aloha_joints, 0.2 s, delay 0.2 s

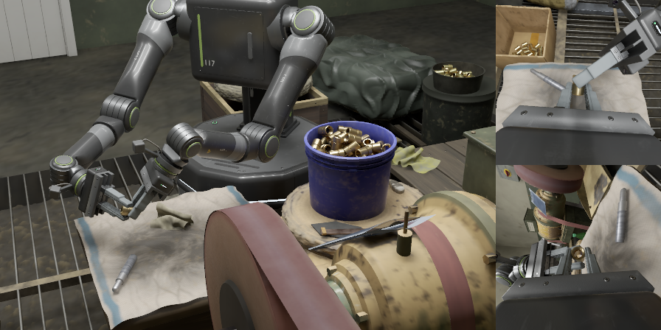R joints 51 6 36 87 -73 -16, 702 -8 375, 17 96 -22, 22 -26 -94, 25. L joints 44 -6 74 22 -81 -32, 690 9 371, 43 -48 -76, -75 -66 -1, 24. Torso joints 168. Camera 1815 871 1175, -80 -40 -45, -43 90 -3
[0.764, -0.098, 1.287, 0.376, -1.413, -0.555, 0.22, 0.895, 0.103, 0.628, 1.518, -1.278, -0.284, 0.22, 0.168]

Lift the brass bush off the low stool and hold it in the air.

[0.766, -0.097, 1.285, 0.377, -1.414, -0.555, 0.39, 0.895, 0.103, 0.628, 1.518, -1.278, -0.283, 0.00, 0.168]
